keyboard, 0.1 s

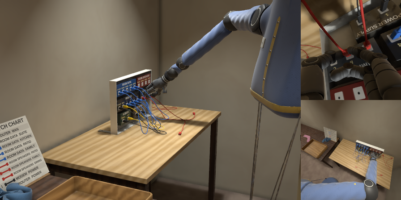R -21 578 2550, -65 67 36, -69 -33 -64, 0, tips 0 -28 172, 15 0 169, -15 -25 119. Base. Camera 1573, 0 23 97, 100 0 0

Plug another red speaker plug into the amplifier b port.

> a2 w1
